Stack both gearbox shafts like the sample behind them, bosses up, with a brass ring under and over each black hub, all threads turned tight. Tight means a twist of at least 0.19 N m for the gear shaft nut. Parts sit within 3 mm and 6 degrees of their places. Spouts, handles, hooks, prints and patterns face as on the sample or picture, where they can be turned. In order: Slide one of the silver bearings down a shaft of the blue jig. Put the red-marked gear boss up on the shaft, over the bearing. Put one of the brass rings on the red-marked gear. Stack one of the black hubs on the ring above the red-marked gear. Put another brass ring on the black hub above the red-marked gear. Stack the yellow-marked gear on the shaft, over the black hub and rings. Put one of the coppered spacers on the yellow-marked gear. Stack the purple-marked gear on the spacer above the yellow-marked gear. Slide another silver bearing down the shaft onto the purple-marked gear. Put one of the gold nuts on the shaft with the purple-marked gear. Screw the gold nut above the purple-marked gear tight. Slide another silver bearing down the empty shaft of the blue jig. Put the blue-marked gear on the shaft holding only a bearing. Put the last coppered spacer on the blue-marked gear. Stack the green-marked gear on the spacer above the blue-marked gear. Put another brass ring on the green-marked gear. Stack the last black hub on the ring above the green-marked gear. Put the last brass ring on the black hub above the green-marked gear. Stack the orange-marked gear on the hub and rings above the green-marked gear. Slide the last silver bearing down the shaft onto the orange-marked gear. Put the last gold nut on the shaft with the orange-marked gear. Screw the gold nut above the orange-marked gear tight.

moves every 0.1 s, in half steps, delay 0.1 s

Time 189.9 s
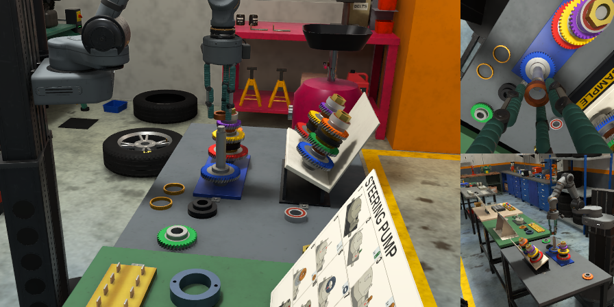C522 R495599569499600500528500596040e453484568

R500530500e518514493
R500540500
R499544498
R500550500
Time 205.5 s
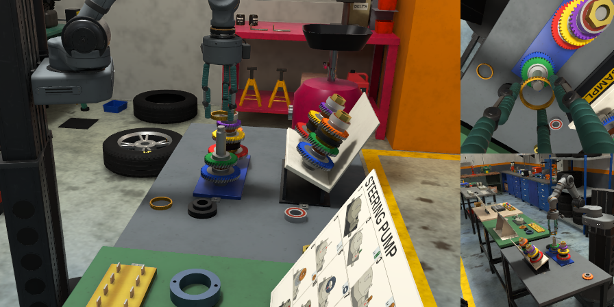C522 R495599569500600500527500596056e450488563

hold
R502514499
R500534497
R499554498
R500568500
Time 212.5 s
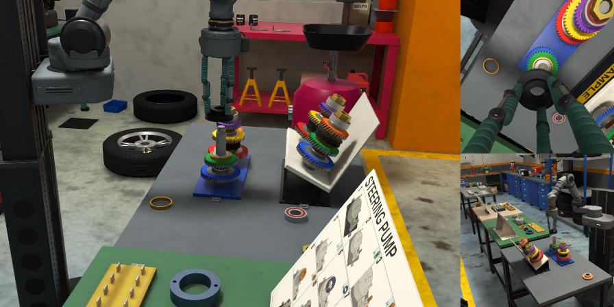C522 R494594566499600499527501596047e447486562

R503502510
hold
hold
hold
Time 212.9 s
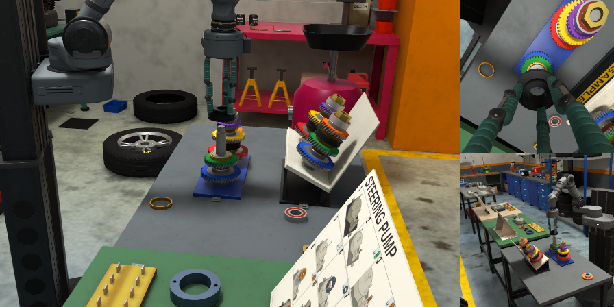C522 R496595569500600500527500596047e448487563

R497512500
R497530500
R500540500
R500540500
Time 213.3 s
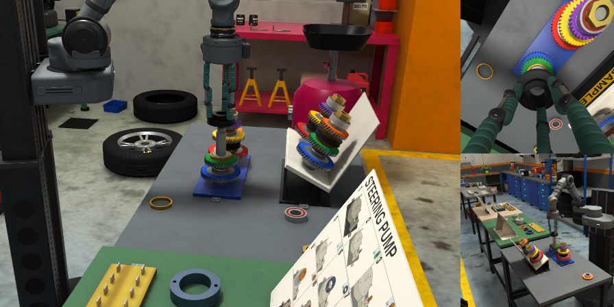C522 R495600569500600500527500596047e450488563

R500542500
R497546500
R497548500
R500552500
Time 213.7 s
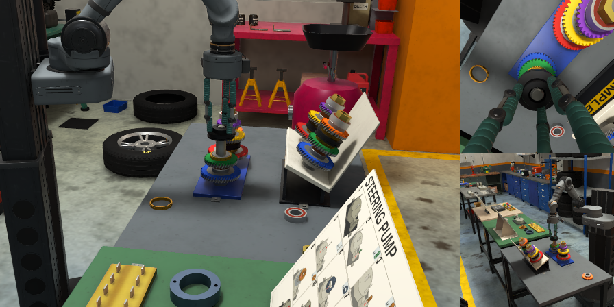C522 R495610569500600500527500596047e455492564

R500552500
R498546501
R498540501
R500532500
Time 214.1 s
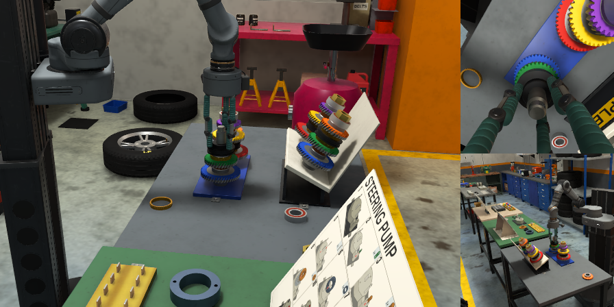C522 R496622569500600500527500596048e463499565

R500528500
R500532500
R500518500
R500504500
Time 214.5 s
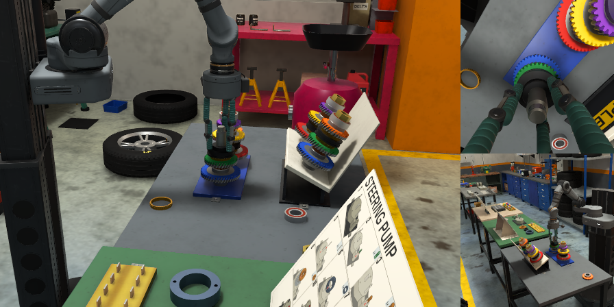C522 R495622569500600500527500596048e463499565

R500500500
hold
hold
R500500500500500500512
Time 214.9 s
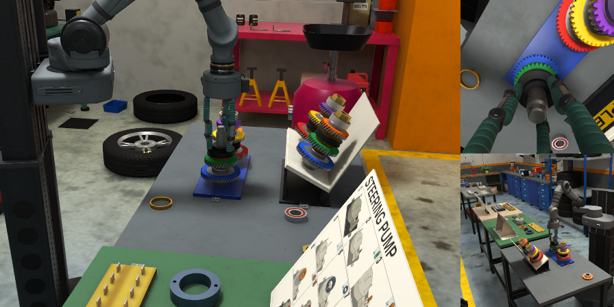C522 R496622569500600500527500596048e463499565

hold
hold
R500498500
hold
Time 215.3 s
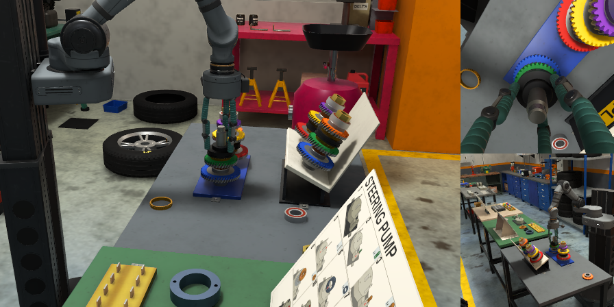C522 R495622569500600500527500596060e463499565

R500498500
R500496500500500500512
R499488498
R495476497
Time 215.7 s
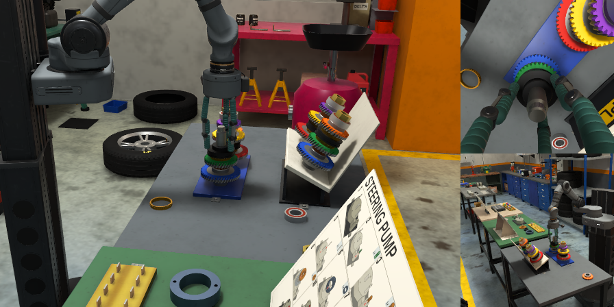C522 R495620569500600500527500596067e462498565

R488456492
R478438484
R465436475
R456448467
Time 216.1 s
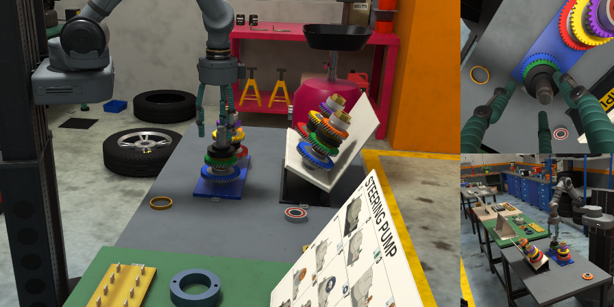C522 R492610567500600500527500596072e456493563

R446482459e447484472
R442516457
R439550457
R443568459
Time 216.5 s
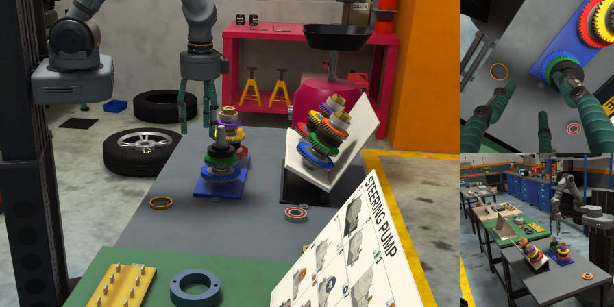C522 R479611557500600500527500596072e444489556

R446578459
R443580459
R443578459
R445576460e516552460
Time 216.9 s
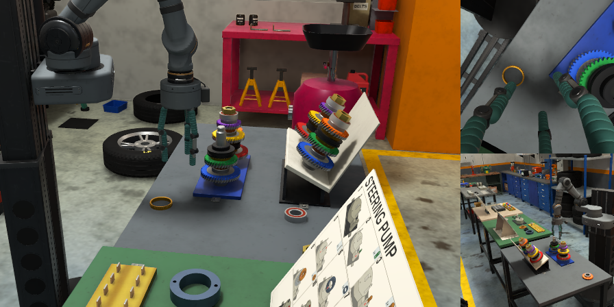C522 R469625549500600500527500596072e448495552

R452570465
R458558470
R469542479
R481526487
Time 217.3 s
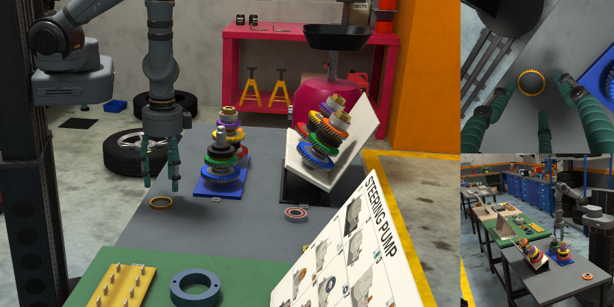C522 R459640542500600500527500596072e452506544

R492510494
hold
R500500500
hold
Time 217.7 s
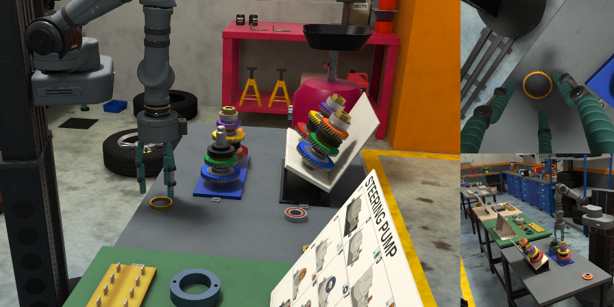C522 R457642541500600500527500596072e452509542

R502504499
R500522500
R500540500
R500544500e533542493
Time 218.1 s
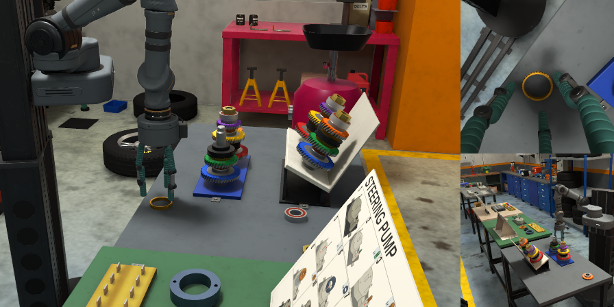C522 R457645541500600500527500596072e453511541

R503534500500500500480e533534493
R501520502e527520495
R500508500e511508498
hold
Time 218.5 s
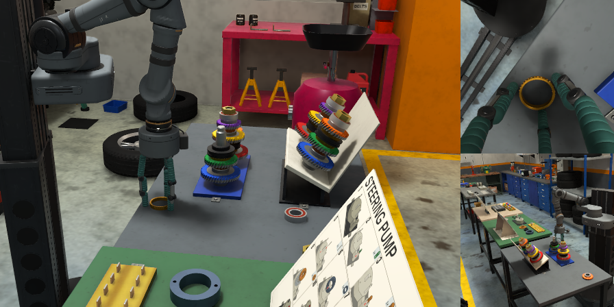C522 R457651541499600500527500596062e460518540

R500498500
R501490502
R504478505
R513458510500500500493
